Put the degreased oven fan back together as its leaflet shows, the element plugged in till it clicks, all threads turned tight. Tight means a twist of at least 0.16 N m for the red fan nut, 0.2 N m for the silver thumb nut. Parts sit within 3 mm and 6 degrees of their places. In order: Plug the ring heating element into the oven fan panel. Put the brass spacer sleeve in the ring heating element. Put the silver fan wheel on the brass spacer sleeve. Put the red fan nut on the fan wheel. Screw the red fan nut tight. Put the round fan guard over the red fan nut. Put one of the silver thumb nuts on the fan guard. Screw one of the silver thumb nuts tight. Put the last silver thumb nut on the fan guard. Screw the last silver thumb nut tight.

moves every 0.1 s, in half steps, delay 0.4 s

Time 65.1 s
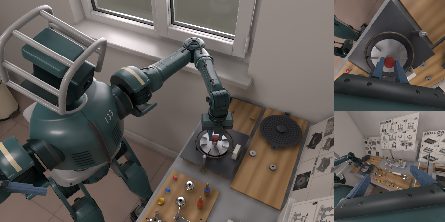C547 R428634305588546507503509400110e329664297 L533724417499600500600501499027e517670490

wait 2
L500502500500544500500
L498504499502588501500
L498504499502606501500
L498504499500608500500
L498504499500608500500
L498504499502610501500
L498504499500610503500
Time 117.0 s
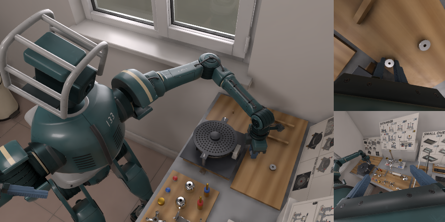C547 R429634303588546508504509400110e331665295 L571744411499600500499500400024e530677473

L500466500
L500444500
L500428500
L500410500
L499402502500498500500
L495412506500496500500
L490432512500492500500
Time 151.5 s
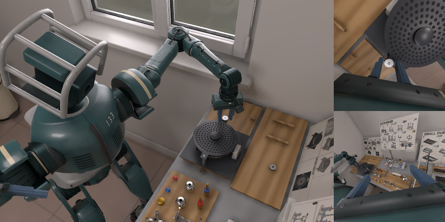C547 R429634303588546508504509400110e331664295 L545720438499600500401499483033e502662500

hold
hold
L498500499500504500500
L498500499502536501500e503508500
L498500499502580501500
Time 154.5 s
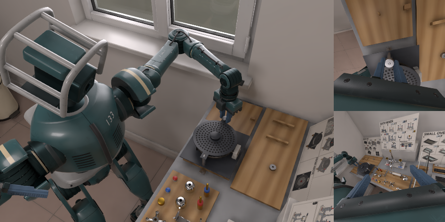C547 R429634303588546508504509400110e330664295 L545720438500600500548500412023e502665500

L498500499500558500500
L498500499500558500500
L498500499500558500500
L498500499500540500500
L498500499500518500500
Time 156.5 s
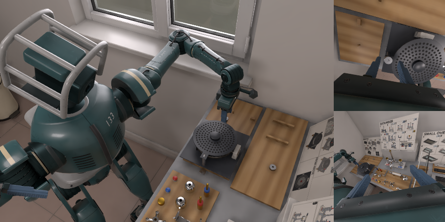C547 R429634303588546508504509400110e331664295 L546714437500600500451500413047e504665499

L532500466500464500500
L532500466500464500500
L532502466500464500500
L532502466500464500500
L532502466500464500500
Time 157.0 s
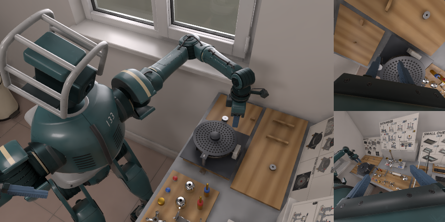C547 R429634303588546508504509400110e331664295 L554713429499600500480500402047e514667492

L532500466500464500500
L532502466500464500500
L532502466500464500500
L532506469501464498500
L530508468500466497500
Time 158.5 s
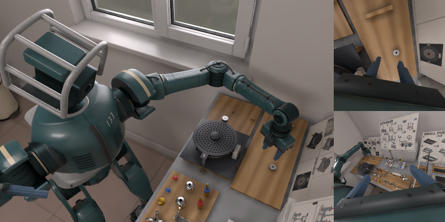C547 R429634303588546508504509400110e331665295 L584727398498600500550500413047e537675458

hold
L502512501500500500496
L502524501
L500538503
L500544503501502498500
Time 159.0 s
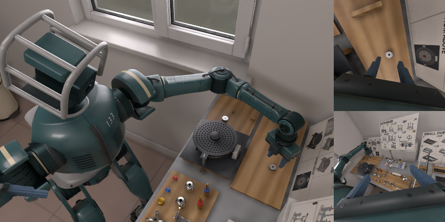C547 R429634303588546508504509400110e331665294 L587731394499600499549500413047e539677451

L500540503
L500534500
L500528500
L500522500
L500512500
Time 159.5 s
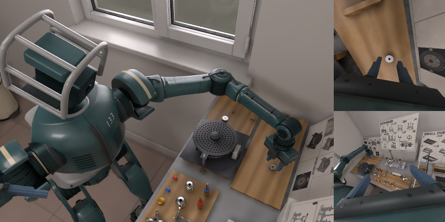C547 R429634303588546508504509400110e331665294 L587739394499600500549500413043e539680451

hold
hold
L500500500500500500460
L500500500500500500460
L500500500500500500462
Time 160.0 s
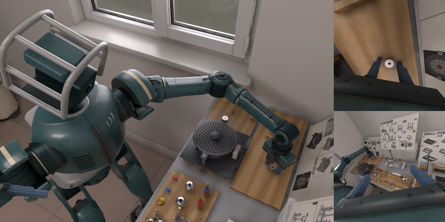C547 R429634303588546508504509400110e331665294 L587745394499600500549500413043e538682451

hold
hold
hold
hold
hold
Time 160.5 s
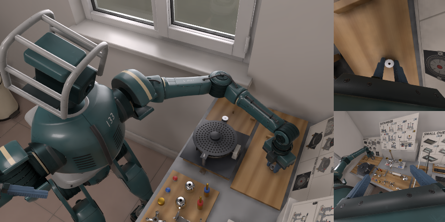C547 R429634303588546508504509400110e331665294 L587745394500600500549500413024e539682451

L500482500
L497464500500498500500
L487442500500492500500
L472428499500484500500
L456416499500474500500
L443412499499468502500
L433412498499466502500e492468530
L426420500500464503500e491472529
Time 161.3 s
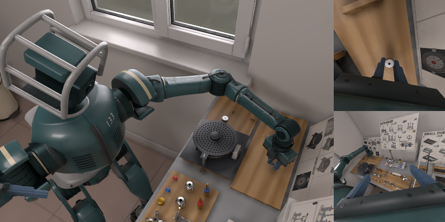C547 R429634303588546508504509400110e331665294 L586738394500600500551500414024e538680452

L412444498500466503500
L398472496500470503500
L389490497500474500500
L386496497500474500500
L385500496500474503500
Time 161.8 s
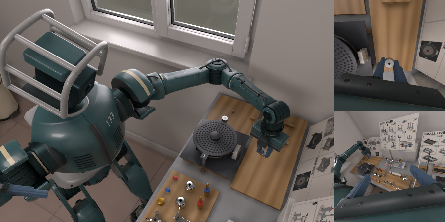C547 R429634303588546508504509400110e331664295 L571715394500600500573500431024e537673460

L388502495499474504500
L393500495500476503500
L402500497500478503500
L425500498500484503500
L449502498500490503500
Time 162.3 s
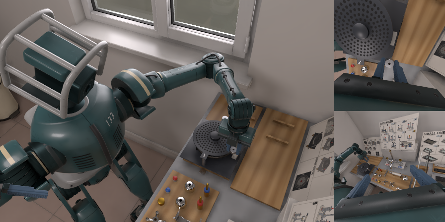C547 R429634303588546508504509401110e331664295 L542711394500600500588499452024e534672467

L476500498499494502500
L491500498
hold
hold
L502502501
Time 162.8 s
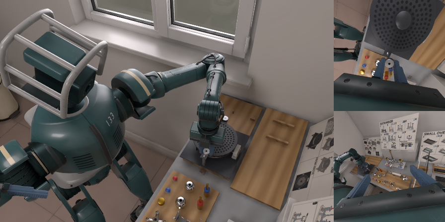C547 R429634303588546508504509400110e331664295 L520711393500600500595500467024e534672465

L500506503
L500510506
L500510506
L502508507
L502508507503500500500
L502510507
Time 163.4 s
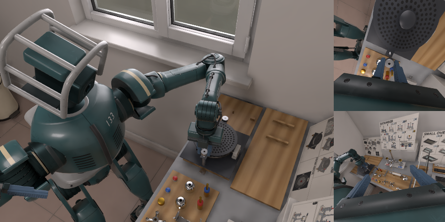C547 R429634303588546508504509400110e331664295 L519712393499600499595501469023e534672466

L502510504
L500510506
L500508506
L502508504
L502508501
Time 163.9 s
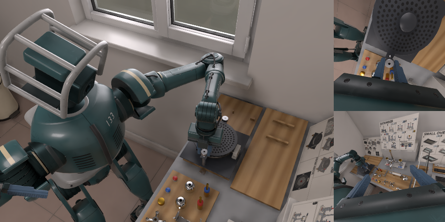C547 R429634303588546508504509400110e331664295 L520714395499600500595501469023e533673467

L502508501
L500506500
L499504502
L500504500
L500506500
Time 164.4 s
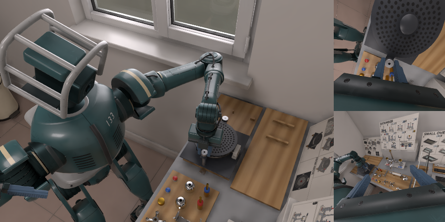C547 R429634303588546508504509400110e331664295 L520717396499600500595501469023e532673469

L500506500
L500506500
L500508500
L500508500
hold
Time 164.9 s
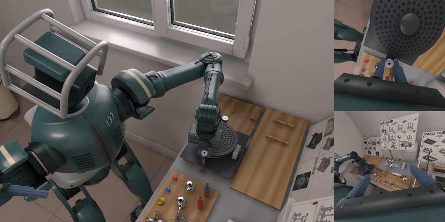C547 R429634303588546508504509400110e331664295 L520718396499600501595501469023e532673469

hold
hold
L500500500
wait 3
L500502500500546500500
L498506499500590500500
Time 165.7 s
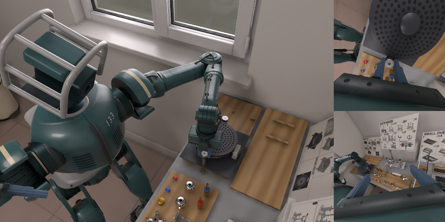C547 R429634303588546508504509400110e331664295 L520719396499600501595501469023e532673470

L498506499500608500500
L498506499499610502500
L498506499499612502500
L498506499500612500500
L498506499500612500500
L498506499500612500500
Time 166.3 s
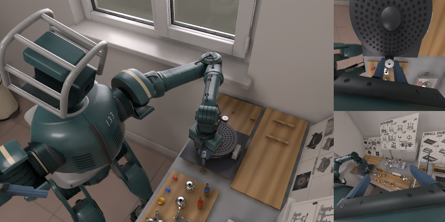C547 R429634303588546508504509400110e331664295 L520719396499600501568501426023e532674469

L498506499500612500500e500496500
L498506499500612500500
L498506499500612503500
L499506502502612501500
L500506500500612500500
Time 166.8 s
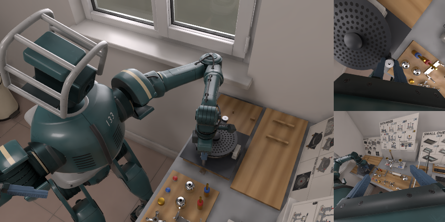C547 R429634303588546508504509400110e331664295 L520719396500600500473500404023e532674469

L498506499500604500500
L498506499500566500500
hold
hold
hold
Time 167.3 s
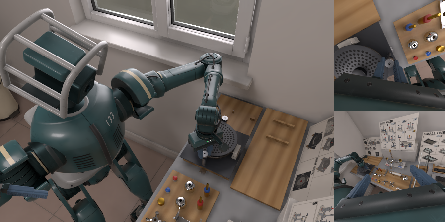C547 R429634303588546508504509400110e331664295 L520719396499600500404500472023e532674470

L500500500
hold
hold
hold
L500500500500500500510
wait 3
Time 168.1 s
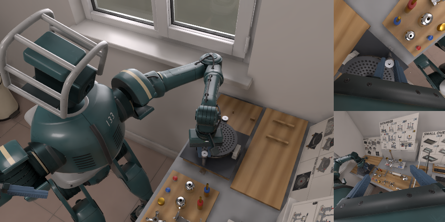C547 R429634303588546508504509400110e331664295 L520719396500600500400500501023e532674469

L500502500500484500500
L500504500500442500500
L498504499499404502500
L498502499500390500500
L500500500500388500500
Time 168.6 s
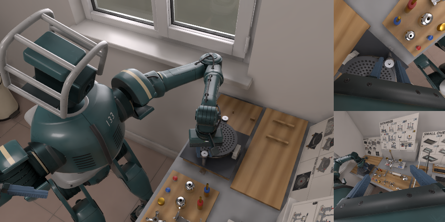C547 R429634303588546508504509400110e331664295 L520719396500600500400500501033e532674470

L500500500500388500500
L500500500500388500500
L500500500500388500500
L502500501500388500500e499494504
L502500501500388500500
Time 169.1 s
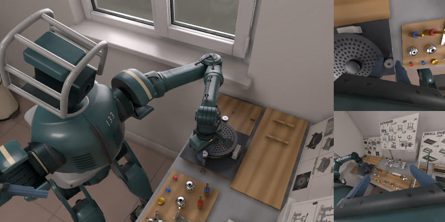C547 R429634303588546508504509400110e331664295 L520720396499600500429500430033e532675469

L500500500500388500500
L498500499500388500500
L500500500500388500500
L500500500500388500500
L500500500500388500500
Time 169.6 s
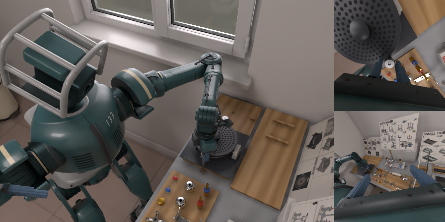C547 R429634303588546508504509400110e330664295 L520720396499600500524500403033e532674470

L500500500500388500500
L500500500502388501500e502496501
L500498500500388500500
L500498500500388500500
L500500500500388500500
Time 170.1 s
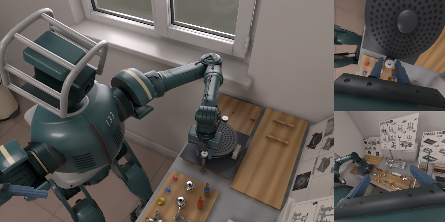C547 R429634303588546508504509400110e330664295 L520720396499600500595501470033e532675470

L500500500500386500500
L500500500500388500500
L500500500500388500500
L500500500500388500500e500494506
L500500500500388500500
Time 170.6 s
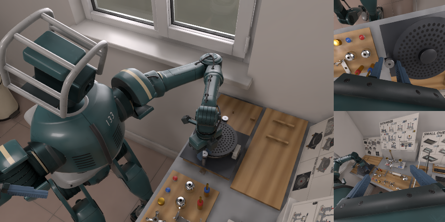C547 R429634303588546508504509400110e330664295 L520720396499600501575500566033e532675469

L500498500500388500500
L500500500500388500500
L500500500500388500500
L500500500500404500500
L500500500500446500500
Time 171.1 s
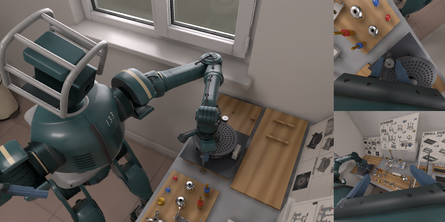C547 R429634303588546508504509401110e331664295 L520720396499600501482499598033e532674469

hold
hold
L500500500500500500481
hold
hold
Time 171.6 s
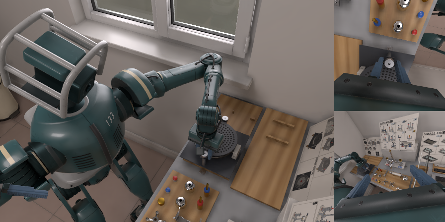C547 R429634303588546508504509400110e331664295 L520720396499600501414499552033e532674469

hold
L500500500500518500500
L500500500500560500500
L500500500500596500500
L500500500500610500500
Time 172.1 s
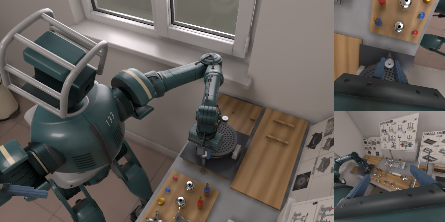C547 R429634303588546508504509400110e331664295 L520720396499600501414499551024e532674469

L500500500500612500500e500496503
L500500500500612500500
L500500500500612500500
L500500500500612500500
L500500500500614500500
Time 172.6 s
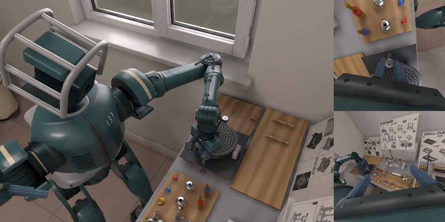C547 R429634303588546508504509400110e331664295 L520720396499600501457499590023e532675469

L500500500500614500500
L500500500500612500500
L500500500500612500500
L500500500500612500500e500494500
L500500500500612500500
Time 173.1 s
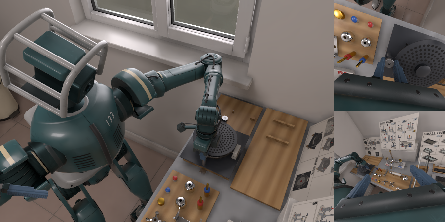C547 R429634303588546508504509400110e330664295 L520720396499600500555500584023e532675469

L500500500500612500500
L500500500500612500500
L500500500500612500500
L500500500500614500500
L500500500500614500500
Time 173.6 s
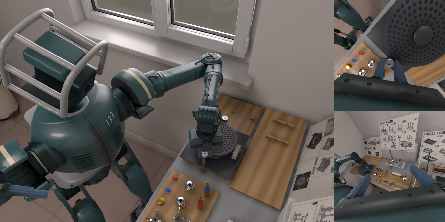C547 R429634303588546508504509401110e331664295 L520720396499600500600501496023e532674470

L500500500500612500500
L500500500500612500500
L500500500500612500500e500494503
L500500500500612500500
L500500500500612500500
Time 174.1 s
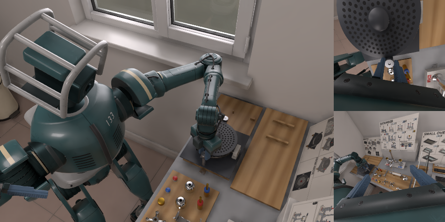C547 R429634303588546508504509400110e331664295 L520720396499600500548501412023e532675470

L500500500500612500500
L500500500500612500500
L500500500500614500500
L500500500500614500500
L500500500500596500500
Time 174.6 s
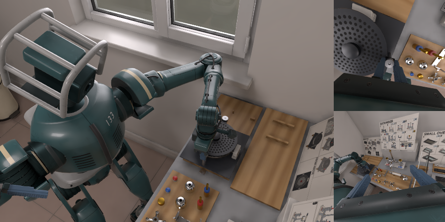C547 R429634303588546508504509400110e330664295 L520720396499600500450500414023e532674470

L500500500500552500500
L500500500500516500500
hold
hold
L500500500500500500510
